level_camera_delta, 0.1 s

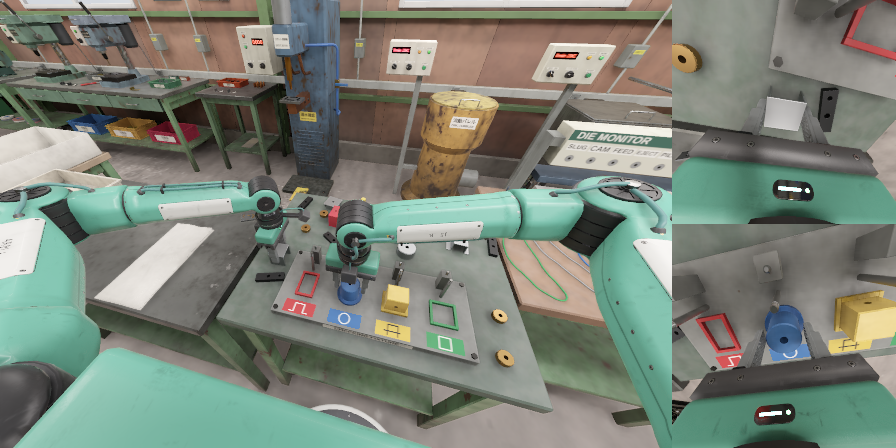R 36 494 300, 0 100 0, 97 0 -25, 56. L -170 523 431, 0 100 -1, -19 -1 -98, 50. Base. Camera 558, 0 69 73, 100 0 0

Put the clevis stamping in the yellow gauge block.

R501480500 L499484500500500500490 B500500500
